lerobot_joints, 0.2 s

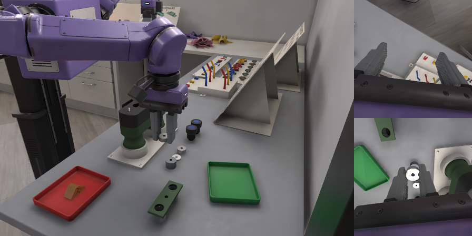R joints 125 77 53 104 -52 -102 -20, 471 -412 966, 0 0 -100, -97 24 0, 24. L joints 142 40 68 123 100 99 -138, 345 98 1114, 0 0 -100, 0 100 0, 94. Torso joints 748. Base. Camera 546 -909 1269, -8 89 -46, 99 10 2
{"right_j1.pos": 124.8, "right_j2.pos": 76.6, "right_j3.pos": 52.7, "right_j4.pos": 103.8, "right_j5.pos": -51.7, "right_j6.pos": -102.4, "right_j7.pos": -19.8, "right_grip.pos": 26, "left_j1.pos": 142.3, "left_j2.pos": 40.0, "left_j3.pos": 68.2, "left_j4.pos": 123.5, "left_j5.pos": 99.9, "left_j6.pos": 99.3, "left_j7.pos": -137.5, "left_grip.pos": 100, "t1.pos": 748.0, "forward.pos": 0.0, "left.pos": 0.0, "turn_left.pos": 0.0}

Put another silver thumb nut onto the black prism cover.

{"right_j1.pos": 129.1, "right_j2.pos": 77.1, "right_j3.pos": 56.3, "right_j4.pos": 104.8, "right_j5.pos": -43.6, "right_j6.pos": -113.4, "right_j7.pos": -44.3, "right_grip.pos": 20, "left_j1.pos": 142.4, "left_j2.pos": 40.0, "left_j3.pos": 68.3, "left_j4.pos": 123.5, "left_j5.pos": 99.9, "left_j6.pos": 99.3, "left_j7.pos": -137.5, "left_grip.pos": 100, "t1.pos": 748.0, "forward.pos": 0.0, "left.pos": 0.1, "turn_left.pos": 0.0}
